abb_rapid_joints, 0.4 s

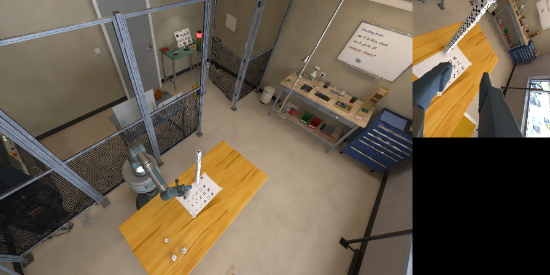R joints 3 19 99 54 69 26, 573 157 575, 10 75 -65, 77 36 53, 57. Torso joints 381. Base. Camera 959 -202 1926, -38 48 -79, 72 69 8
MoveAbsJ [3.3,18.6,99.4,54.0,69.3,26.2], vmax, fine, tool0;
g_MoveTo 57.4;
Set_torso [381.1];
Set_base [0.0,0.0,0.0];

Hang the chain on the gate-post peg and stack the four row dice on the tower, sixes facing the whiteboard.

MoveAbsJ [7.2,25.6,98.5,48.5,62.9,9.8], vmax, fine, tool0;
